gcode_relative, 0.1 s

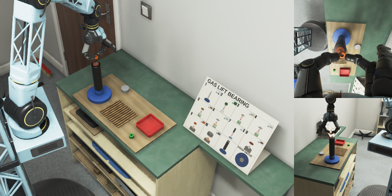R 486 307 1088, 0 0 -100, 96 27 0, 13, tips 0 -21 159, 30 107 171, 0 15 161, -30 107 171. Camera 26 -1191 2269, 33 64 -69, 89 -45 0

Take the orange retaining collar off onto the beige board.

G91 G1 X13.3 Y11.4 Z-6.5 A0.0 B0.0 C0.0 S0.0
M100 (index) 0.0 -1.6 0.9
M100 (middle) 0.0 1.0 1.0
M100 (ring) 0.0 -1.6 0.9
